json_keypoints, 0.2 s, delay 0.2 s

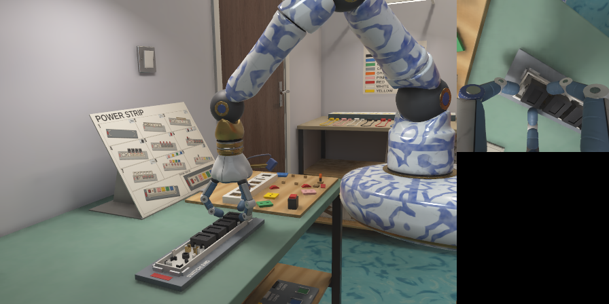R 425 244 32, 0 -6 -100, 0 100 -6, 48, tips 0 -31 133, 28 16 133, -28 16 133. Base. Camera 10 1021 348, 47 -86 -19, -88 -47 -4
{"arm": {"points": [425.1, 251.1, 152.3, 425.1, 210.5, 34.3, 425.2, 278.2, 30.6], "thumb": [0.0, -31.3, 133.1], "index": [28.1, 15.9, 133.2], "middle": [-27.9, 15.7, 133.0]}, "base": [0.0, 0.0, 0.000]}

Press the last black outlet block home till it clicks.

{"arm": {"points": [426.3, 245.6, 157.2, 425.5, 222.1, 37.2, 425.5, 269.1, 37.2], "thumb": [0.0, -20.5, 132.9], "index": [17.8, 9.7, 133.0], "middle": [-16.6, 9.5, 132.8]}, "base": [0.1, -0.2, 0.000]}
